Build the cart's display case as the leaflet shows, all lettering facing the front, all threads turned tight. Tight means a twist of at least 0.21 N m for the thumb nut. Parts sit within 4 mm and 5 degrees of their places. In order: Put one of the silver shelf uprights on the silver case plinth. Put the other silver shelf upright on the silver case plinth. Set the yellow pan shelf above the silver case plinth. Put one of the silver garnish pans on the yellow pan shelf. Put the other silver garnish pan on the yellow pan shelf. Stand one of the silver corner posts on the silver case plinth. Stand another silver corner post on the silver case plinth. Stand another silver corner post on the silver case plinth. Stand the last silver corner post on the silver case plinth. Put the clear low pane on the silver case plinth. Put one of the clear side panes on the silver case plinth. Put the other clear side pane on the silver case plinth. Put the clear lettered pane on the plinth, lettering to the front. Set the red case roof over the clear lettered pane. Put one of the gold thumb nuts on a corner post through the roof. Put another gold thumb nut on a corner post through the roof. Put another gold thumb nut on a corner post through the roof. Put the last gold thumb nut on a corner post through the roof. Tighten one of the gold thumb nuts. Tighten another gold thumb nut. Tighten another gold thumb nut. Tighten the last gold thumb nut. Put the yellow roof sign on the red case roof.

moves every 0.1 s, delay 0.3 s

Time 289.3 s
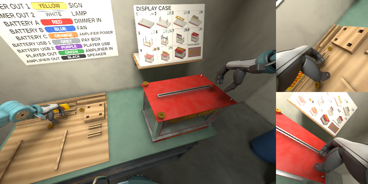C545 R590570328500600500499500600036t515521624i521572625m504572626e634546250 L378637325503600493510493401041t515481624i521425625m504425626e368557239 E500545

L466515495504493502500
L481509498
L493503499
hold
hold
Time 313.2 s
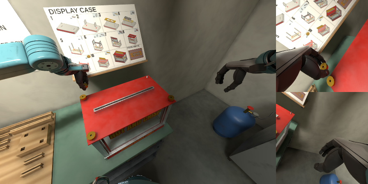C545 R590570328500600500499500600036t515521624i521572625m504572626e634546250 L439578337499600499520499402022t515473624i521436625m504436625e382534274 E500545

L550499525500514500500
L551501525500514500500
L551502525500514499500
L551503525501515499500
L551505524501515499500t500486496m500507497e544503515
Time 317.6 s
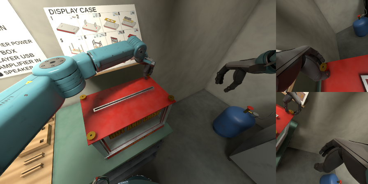C545 R590570328500600500499500600036t515521624i521572625m504572626e634546250 L514589373500600500449500414036t515479624i521428625m504428625e448543302 E500545

L470481485499486500500e466481500
L461490480499483500500
L455496477499482501500
L453499475499482501500
L452501473500482500500
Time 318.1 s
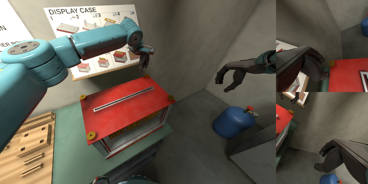C545 R590570328500600500499500600036t515521624i521572625m504572626e634546250 L505575368500600500464500407038t515480624i521427625m504427625e439533302 E500545

L453502473500483500500
L459502476500485500500
L468502481500488501500e475497490
L483501490e487496493
L495500497499498500500e497497498
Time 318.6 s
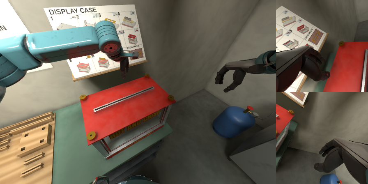C545 R590570328500600500499500600036t515521624i521572625m504572626e634546250 L481574354501600501496501400038t515480624i521427625m504427625e415530297 E500545

hold
hold
hold
R500496500e500498500 L500497500e501504501
R500490500e499494500 L500491500e500505502
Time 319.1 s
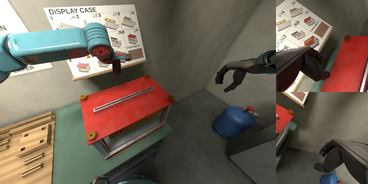C545 R590570328500600500499500600036t515521624i521572625m504572626e634546250 L474575350500600500504500400038t515480624i521427625m504427625e408529294 E500545

R500484499e499489500 L500484500e502502501
R500479499e498486501 L500478499e503497500
R500475500e498484503 L500474499e504493500
R500475500e498484503 L500475500e504491499
R500478500e498484501 L500479500e503490499
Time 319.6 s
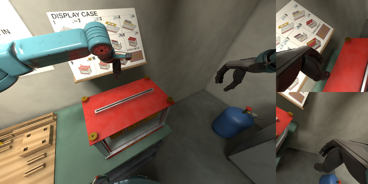C545 R590570329500600500499500600036t515521624i521572625m504572626e634548251 L474574351500600500504500400038t515480624i521427625m504427625e408535295 E500545

R500478500e498482501 L500478500e503488499
R500478500e499481500 L500478500e503487499
R500481500e499483500 L500481500e503488499
R500481501e499483500 L500481501e503488499
R500479501e498482501 L500479501e504487499
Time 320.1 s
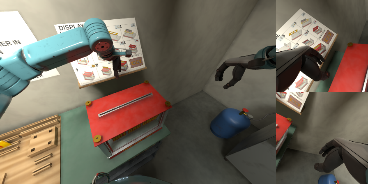C545 R590568331500600500499500600036t515521624i521572625m504572626e632551254 L474572353500600500504500400038t515480624i521427625m504427625e410541297 E500545

R500477500e498481501 L500478500e504486499
R500478500e499481500 L500479499e503487499
R500480500e499482500 L500480500e504488499
R500479500e498482501 L500479501e505489500
R500480500e499483501 L500480500e505490499
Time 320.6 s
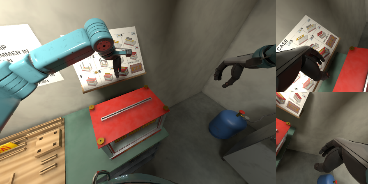C545 R590569333500600500499500600036t515521624i521572625m504572626e632552256 L474573355500600500504500400038t515480624i521427625m504427625e412546298 E500545

R500484500e499484499 L500484500e505493499
R500490500e499489499 L500491500e505499499
L500497500e505504500
hold
R500500501
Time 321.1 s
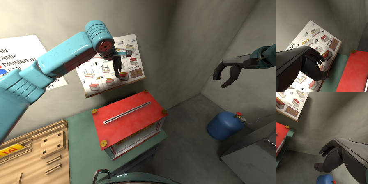C545 R590570334500600500499500600036t515521624i521572625m504572626e631554258 L474574356500600500504500400038t515480624i521427625m504427625e414552299 E500545

hold
hold
R494504501499492500500t500499500i500501500m500501500 L488513494500495501500
R488509503498484500500 L477527489500491501500
R484511503498481499500 L469536485499488500500
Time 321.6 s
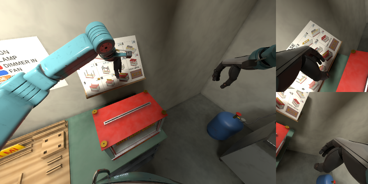C545 R590571334500600500499500600036t515521624i521572625m504572626e631554258 L474575356500600500504500400038t515480624i521427625m504427625e415554299 E500545

R484511503498481499500 L466539484499486500500
R485512503498481500500 L465540482500486500500
R486512503498481500500 L465540481500486500500
R486512502498481500500 L465540481500486500500
R486512502499481500500 L465540481500486500500
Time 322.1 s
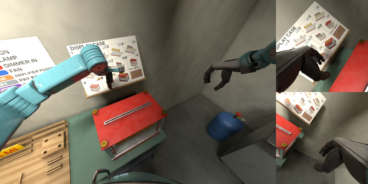C545 R584576335501600497470504595037t515520624i521573625m504573626e629557260 L460591349500600500524500403038t515480624i521427625m504427625e406562292 E500545

R486513502499481500500 L465539480500486501500e478512475
R486513501499481500500 L466538480500486501500e480509476
R486513501499481500500 L471533482500488500500
R486513501499481500500 L477526486500491500500
R487513501499481500500 L487514492499495500500
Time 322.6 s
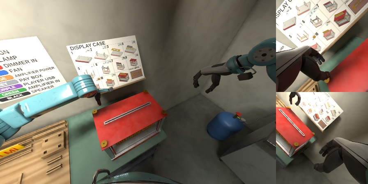C545 R576582336503600495439506579037t515520624i521573625m504573626e626561265 L442612338500600500548500412038t515480624i521427625m504427625e393572279 E500545

R487513501499481500500 L496505498499498500500
R487513501499481501500
R487513500499481501500
R486514500500481500500
R486514499500481500500
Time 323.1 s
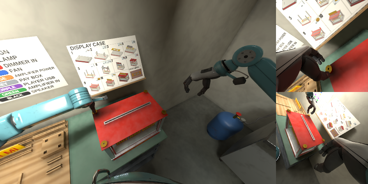C545 R569589337505600494415507552037t515520624i521573625m504573626e621565271 L433621333500600500558500418038t515480624i521427625m504427625e387574271 E500545

R487513500500481501500
R487513500500481501500
R487514500500481501500
R487514499500481501500
R487514499500481501500
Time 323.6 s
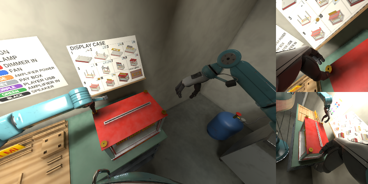C545 R562597336505600496402506519037t515520624i521573625m504573626e614569277 L434621333500600500558500418038t515480624i521427625m504427625e388574271 E500545

R487514499500481500500
R487514498500481500500
R487514498500481501500
R487514499500481502500
R488513499500481501500
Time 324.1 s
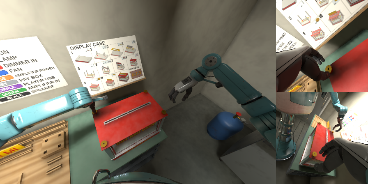C545 R555604336505600497402505483037t515520624i521573625m504573626e606572283 L434621333500600500558500418038t515480624i521427625m504427625e388574271 E500545

R488514498500481501500
R487514498501481501500
R487514498501481501500
R488513498500481501500
R488514498500481501500e484493511
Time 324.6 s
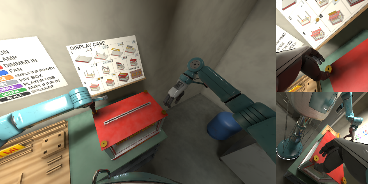C545 R548612335503600499414502449037t515520624i521573625m504573626e597574289 L434621333500600500558500418038t515480624i521427625m504427625e388574271 E500545

R488513499500481502500e485491511
R489512499500482502500e483495509
R490511498500484501500e484497507
R494507499500490500500e491496504
R498503499500497500500e497499502
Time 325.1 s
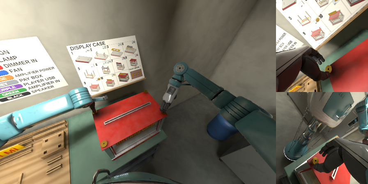C545 R541619334500600500437500422037t515520624i521573625m504573626e587572294 L434622333500600500558500418038t515480624i521427625m504427625e388574271 E500545

hold
hold
hold
hold
R500508500 L500507500
